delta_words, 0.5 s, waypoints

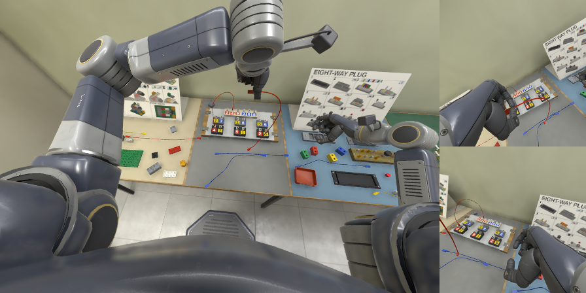R 351 478 324, -50 87 5, 9 0 100, 12, tips 17 28 107, 18 66 108, 6 43 74, -10 40 66, -21 39 59. L 103 299 340, 15 99 -2, -9 0 -100, 0, tips 18 -37 106, 19 -52 108, 7 -45 63, -10 -42 56, -22 -42 51. Base. Camera 730, 0 87 49, 100 0 0

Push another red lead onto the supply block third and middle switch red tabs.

R down 23 tipaway 0t500500500i500500500m500500500r500500500l500500500 L right 14 up 68 away 5 tipright 1 open 1t500496498i501506495m500500500r500499500l500500500 B500500500
